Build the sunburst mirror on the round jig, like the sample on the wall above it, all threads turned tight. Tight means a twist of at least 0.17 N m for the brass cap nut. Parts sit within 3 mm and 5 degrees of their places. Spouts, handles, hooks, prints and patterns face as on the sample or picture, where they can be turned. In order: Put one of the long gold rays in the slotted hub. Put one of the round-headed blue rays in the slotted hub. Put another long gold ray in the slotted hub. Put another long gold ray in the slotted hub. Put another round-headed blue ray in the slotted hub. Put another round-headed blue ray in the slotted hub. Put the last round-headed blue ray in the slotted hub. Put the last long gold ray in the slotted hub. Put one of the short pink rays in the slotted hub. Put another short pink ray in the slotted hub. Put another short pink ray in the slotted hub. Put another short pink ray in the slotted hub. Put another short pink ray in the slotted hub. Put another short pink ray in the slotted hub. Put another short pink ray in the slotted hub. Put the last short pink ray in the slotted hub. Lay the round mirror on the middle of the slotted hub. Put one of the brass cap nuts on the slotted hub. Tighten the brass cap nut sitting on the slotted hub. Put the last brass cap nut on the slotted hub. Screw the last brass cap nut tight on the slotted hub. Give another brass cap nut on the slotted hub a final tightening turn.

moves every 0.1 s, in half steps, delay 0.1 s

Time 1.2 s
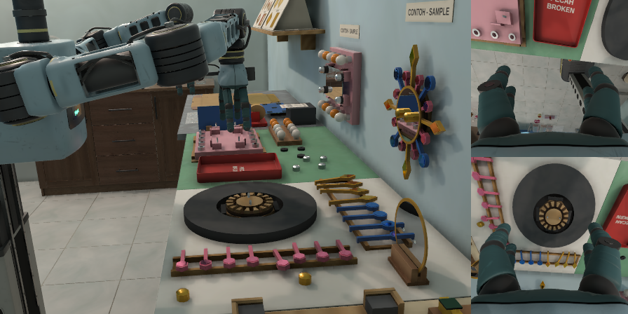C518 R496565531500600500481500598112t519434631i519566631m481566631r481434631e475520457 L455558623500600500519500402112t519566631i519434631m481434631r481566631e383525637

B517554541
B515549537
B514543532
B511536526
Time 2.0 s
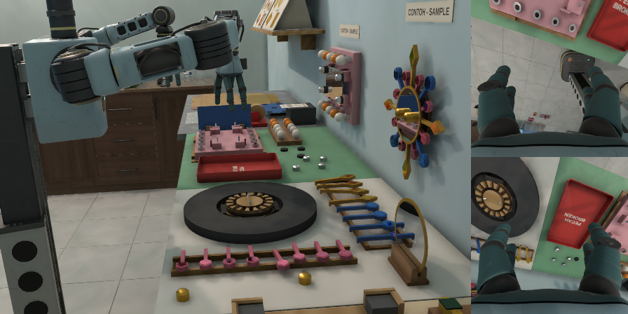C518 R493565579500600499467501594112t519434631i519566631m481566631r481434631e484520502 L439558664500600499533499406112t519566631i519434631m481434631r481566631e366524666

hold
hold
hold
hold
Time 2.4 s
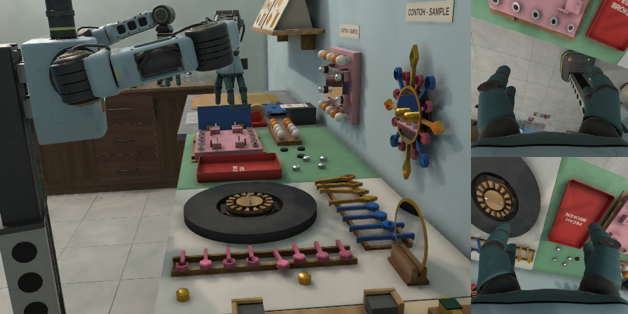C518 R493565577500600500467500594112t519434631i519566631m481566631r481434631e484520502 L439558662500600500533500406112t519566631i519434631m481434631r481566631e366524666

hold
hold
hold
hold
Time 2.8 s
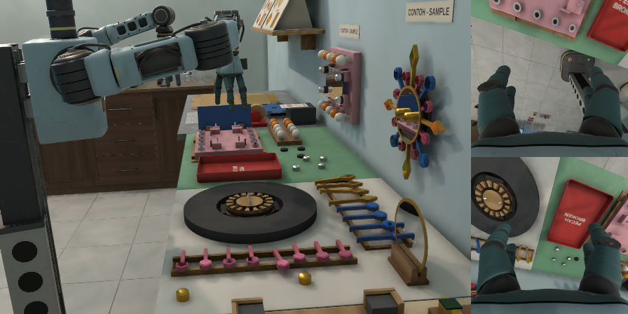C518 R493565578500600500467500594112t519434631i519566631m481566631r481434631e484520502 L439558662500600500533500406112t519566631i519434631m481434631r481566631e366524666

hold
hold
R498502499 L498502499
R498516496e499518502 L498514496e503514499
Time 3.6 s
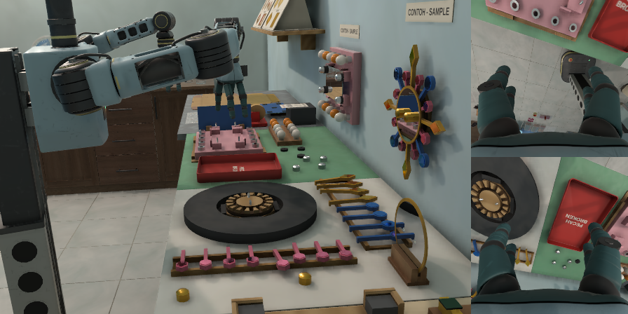C518 R493572578500600500467500594112t519434631i519566631m481566631r481434631e484527502 L439565662500600500533500406112t519566631i519434631m481434631r481566631e366532666

R498546499e501550503 L499546497e501546498
R498528496 L498528496e504532500
Le503512499
hold
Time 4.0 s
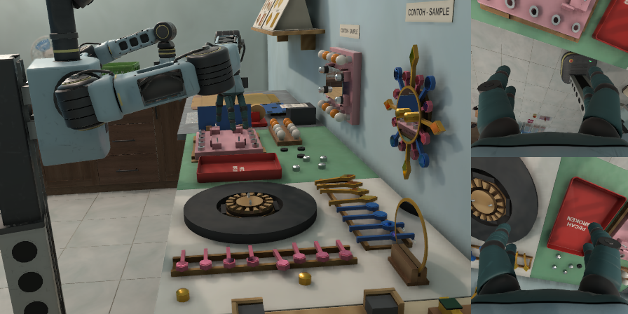C518 R493578578500600500467500594112t519434631i519566631m481566631r481434631e484534502 L439571662500600500533500406112t519566631i519434631m481434631r481566631e366538666

hold
hold
hold
E499500
E485499
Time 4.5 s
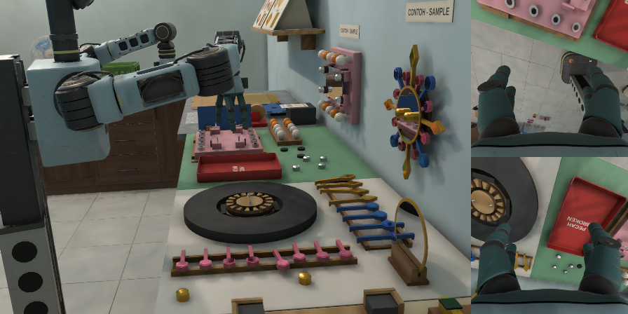C518 R493578578500600500467500594112t519434631i519566631m481566631r481434631e484534502 L439571662500600500533500406112t519566631i519434631m481434631r481566631e366538666

E457498
E422496
E391495
E371494
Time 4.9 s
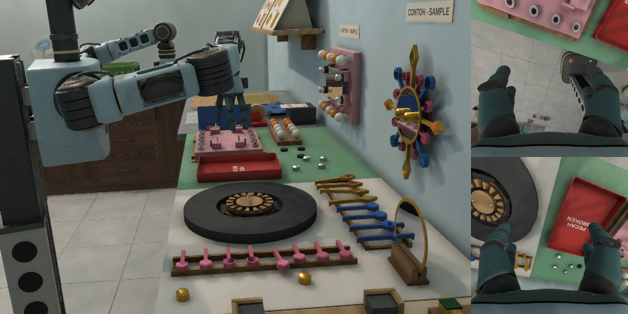C518 R493578578500600500467500594112t519434631i519566631m481566631r481434631e484534502 L439571662500600500533500406112t519566631i519434631m481434631r481566631e366538666

E367494
E379494
E407496
E443497
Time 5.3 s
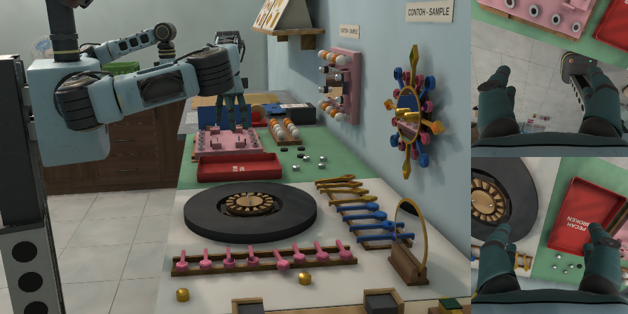C518 R493578578500600500467500594112t519434631i519566631m481566631r481434631e484534502 L439571662500600500533500406112t519566631i519434631m481434631r481566631e366538666

hold
hold
hold
hold
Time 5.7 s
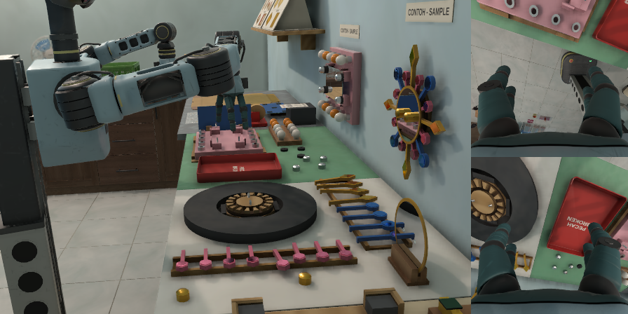C518 R493579578500600500467500594112t519434631i519566631m481566631r481434631e484534502 L439571662500600500533500406112t519566631i519434631m481434631r481566631e366538666

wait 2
R500498494506496492500t500507500i500493500m500493500r500507500
R505498488513490481500t500512500i500488500m500488500r500512500
R508498480523482467500t500512500
R512498473530474455500t500511500i500489500m500489500r500511500
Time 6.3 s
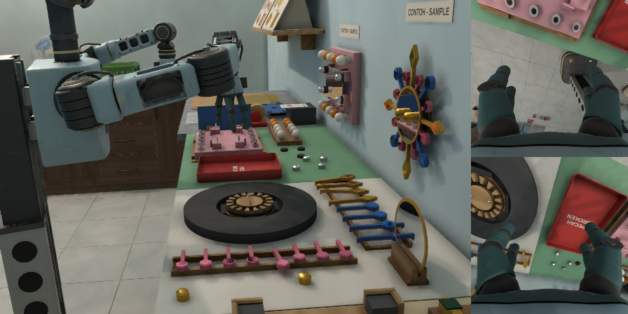C518 R494578577508599506462498593096t519445631i519556632m481556632r481444632e485534497 L439571662500600500533500406112t519566631i519434631m481434631r481566631e366538666

R518496465541468443500t500511500i500489500m500489500r500511500
R522496457548464434500t500511500i500489500m500489500r500511500
R528496451556462432500t500511500i500489500m500489500r500511500e485530341
R531496446558460431500t500511500i500489500m500489500r500510500e467540332
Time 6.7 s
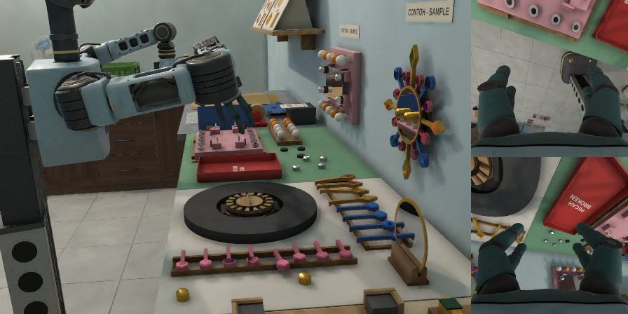C518 R499578572538586534444492582072t519457631i519545632m481545632r481455632e485536476 L439571662500600500533500406112t519566631i519434631m481434631r481566631e366538666

R536496440555458430500t500511500i500489500m500489500r500511500
R541494437551456429500t500511500i500489500m500489500r500511500
R544494433541450426500t500512500i500489500m500489500r500511500
R549494430530446423500t500512499i500488499m500488499r500512499
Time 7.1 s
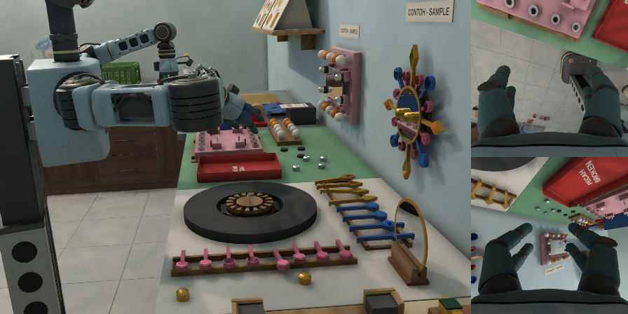C518 R507576563553551567423497563046t519470632i519533632m481533632r481467632e475545449 L439571662500600500533500406112t519566631i519434631m481434631r481566631e366538666

R547496430512442420500t500513499i500488499m500488499r500512499
R546498435497442423500t500506500i500487500m500487500r500513500
R540498447485448433500t500505500i500495500m500495500r500505500
R531494461480456445500i500495500m500495500r500505500
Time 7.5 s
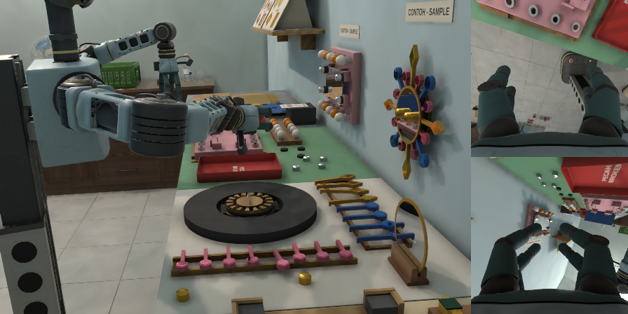C518 R515576552542528586412535532022t519482631i519520631m481520631r481480631e463547435 L439571662500600500533500406112t519566631i519434631m481434631r481566631e366538666

R526490471478464452500t500504499i500495498m500495498r500505498
R525488473478470457500t500512496i500482493m500482493r500518493
R523490474475474462500t500505499i500492498m500492498r500508498e502414518
R521494474473476467500t500510496i500484494m500484494r500516494e500442515
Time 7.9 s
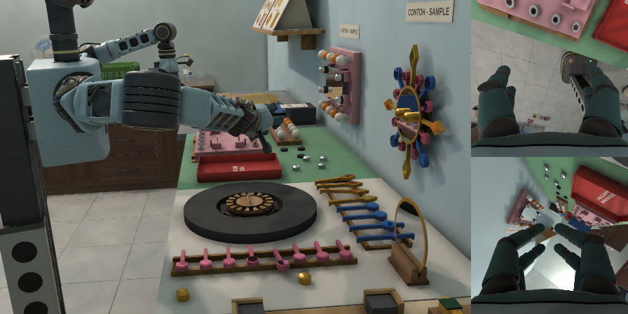C518 R518574549534529589419557513003t519490629i519509628m481509628r481491628e462534437 L439571662500600500533500406112t519566631i519434631m481434631r481566631e366538666

R515496476471476469500t500493502i500508503m500508503r500493503e498466507
R517498476464474465500t500493502e501474510
R521496472452468456500m500510504e502468514
R526494471440464450500e505456522
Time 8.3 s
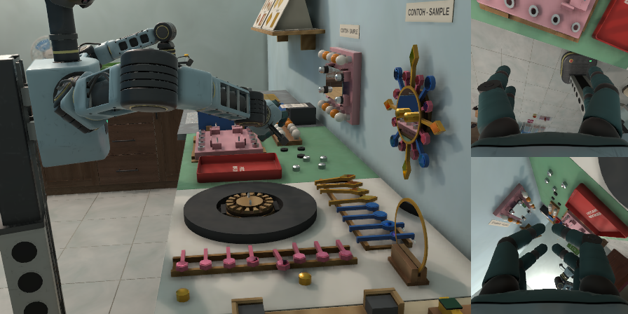C518 R522573544526542587435574484016t519484631i519515630m481515630r481485630e462529438 L439571662500600500533500406112t519566631i519434631m481434631r481566631e366538666

R528492468430462447500i500502501e509452529
R528490468424462447500r500499501e510452532
R526490469420464448500e513458536
R526490469418466448500e519468538
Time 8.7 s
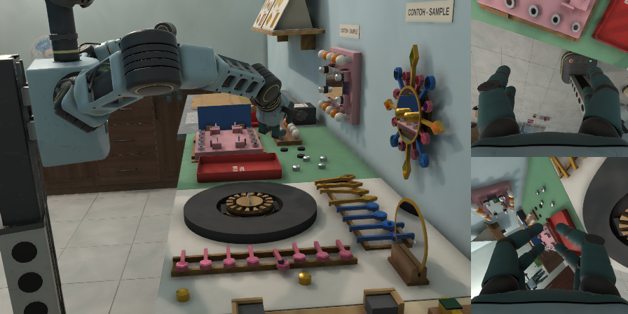C518 R526573540525565572461575446017t519483631i519517631m481517631r481484631e463521442 L439571662500600500533500406112t519566631i519434631m481434631r481566631e366538666

R526492471417470451500e523476539
R526492471415474452500e529484543
R526492471413478452500e532490547
R525492473416482453500e532494548
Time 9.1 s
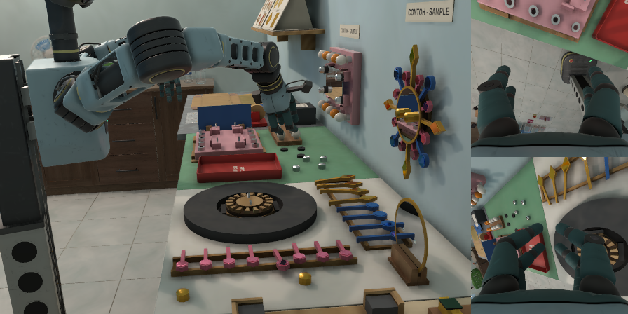C518 R531572533539585536493541409017t519483631i519517631m481517631r481484631e467518449 L439571662500600500533500406112t519566631i519434631m481434631r481566631e366538666

R522492476423486457500e527486552
R519494479436490464500e522482550
R513496483449494472500e519488540
R506498487464496480500e515496529
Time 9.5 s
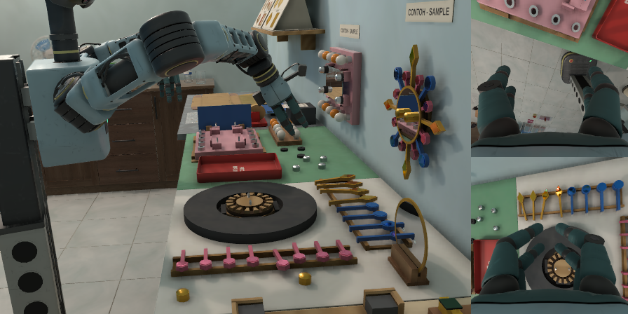C518 R535571529553584509503509400017t519483631i519517631m481517631r481484631e471516456 L439571662500600500533500406112t519566631i519434631m481434631r481566631e366538666

R502498493479498488500e510502518
hold
hold
hold
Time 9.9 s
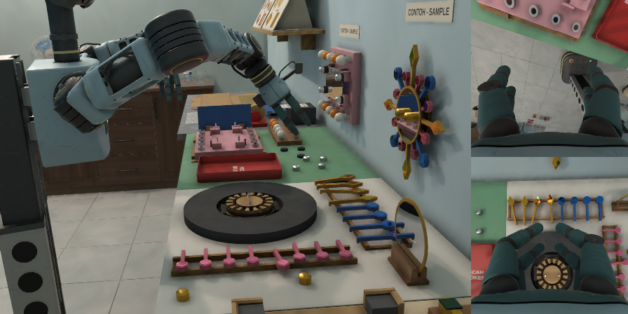C518 R535571529558582502504500400017t519483631i519517631m481517631r481484631e472516458 L439571662500600500533500406112t519566631i519434631m481434631r481566631e366538666

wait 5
R496500495
hold
hold
hold
